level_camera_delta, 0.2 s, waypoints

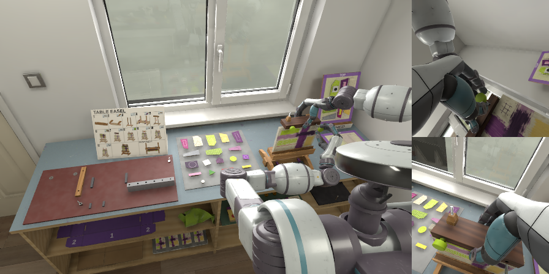R 518 789 1028, -34 94 -8, -23 0 97, 54, tips 21 15 153, 30 89 155, 6 89 154. L 601 793 953, -23 0 97, -52 85 -12, 18, tips 21 -37 153, 34 -75 155, 8 -76 154. Base. Camera 1112, 1 67 75, 100 -2 0

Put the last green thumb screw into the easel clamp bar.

R500500500500500500485t501534494i499479495m500489497 L499500503500500500485t501489497i498508498m501505498 B500500500
